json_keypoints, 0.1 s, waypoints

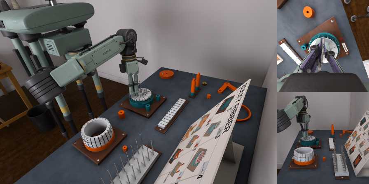R 528 44 92, 8 -11 -99, -85 51 -13, 6. Base. Camera 983 -438 516, -55 62 -55, 79 60 -11
{"arm": {"points": [519.0, 57.3, 210.9, 539.6, 37.1, 93.7, 517.3, 50.3, 90.4]}, "base": [0.0, 0.0, 0.000]}

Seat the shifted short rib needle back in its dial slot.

{"arm": {"points": [517.6, 59.6, 223.3, 540.4, 36.5, 106.9, 516.5, 50.7, 102.8]}, "base": [0.6, -0.3, 0.001]}
